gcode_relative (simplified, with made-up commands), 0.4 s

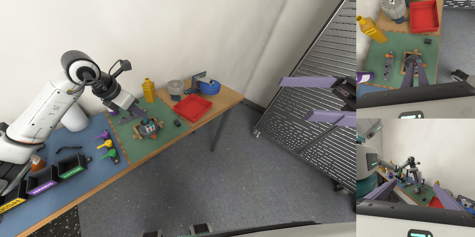R 353 -320 317, 30 95 -7, 95 -30 0, 128. L 528 101 135, 32 -30 -90, -69 -73 -1, 12. Camera 150 -10 481, 70 -8 -71, -12 -99 0

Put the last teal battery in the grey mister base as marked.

T2 G91 G1 X-3.1 Y-1.6 Z-19.1 A0.1 B-0.4 C-0.6 S0.0
